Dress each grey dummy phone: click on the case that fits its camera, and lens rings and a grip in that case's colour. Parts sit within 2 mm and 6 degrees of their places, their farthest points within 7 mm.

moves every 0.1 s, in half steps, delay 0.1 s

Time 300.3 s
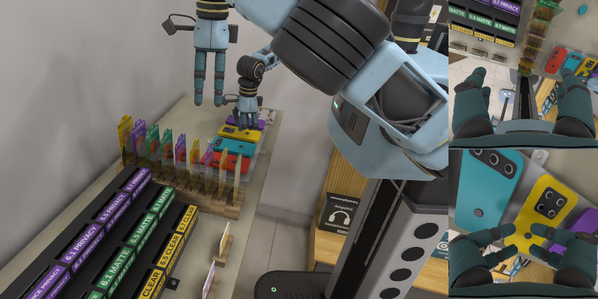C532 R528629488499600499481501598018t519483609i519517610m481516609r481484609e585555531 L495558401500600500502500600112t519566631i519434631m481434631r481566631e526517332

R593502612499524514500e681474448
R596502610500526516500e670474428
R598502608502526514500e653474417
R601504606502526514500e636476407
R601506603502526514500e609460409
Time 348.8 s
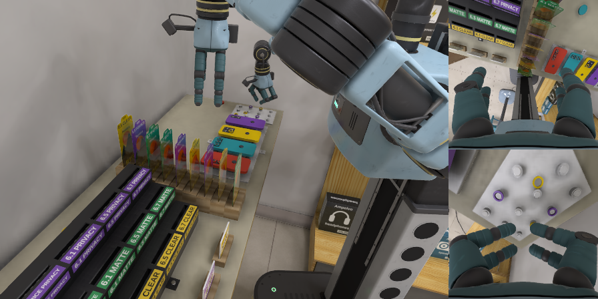C532 R553630550515599507453501588018t519483610i519517610m481516609r481483609e607536526 L495558401500600500502500600112t519566631i519434631m481434631r481566631e526517332

R523556536
R512540514
R505522503
hold
hold
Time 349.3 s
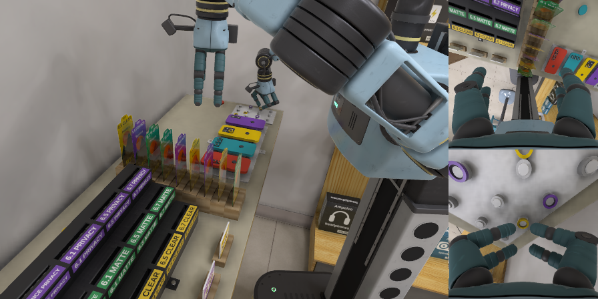C532 R557639557515599508453500588018t519483610i519517610m481516609r481483609e605538527 L495559401500600500502500600112t519566631i519434631m481434631r481566631e526517331

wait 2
R502502499t500506499i500494499m500495500r500505500
R502504499
R502504499m500495500r500505500
Rt500505500i500495500m500495500r500505500
Rt500500501i500500501m500495500r500505500
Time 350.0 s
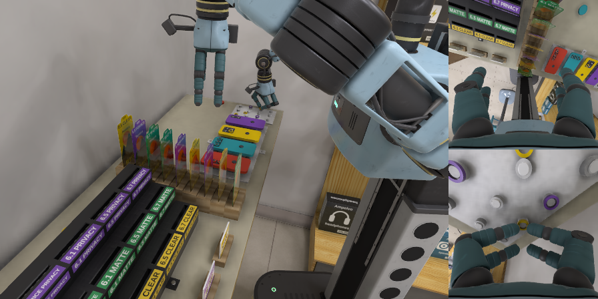C532 R557640557515599508453500588008t519488609i519512609m481512609r481487609e604539527 L495558401500600500502500600112t519566631i519434631m481434631r481566631e526517332

Rm500495500r500505500
Rt500499500i500501500m500495500r500505500
Rt500501500i500499500m500500499r500500499
Rt500504498i500495497m500496497r500504497
Rt500507496i500490494m500492493r500508493
R503498500t500508494i500488491m500490491r500510491
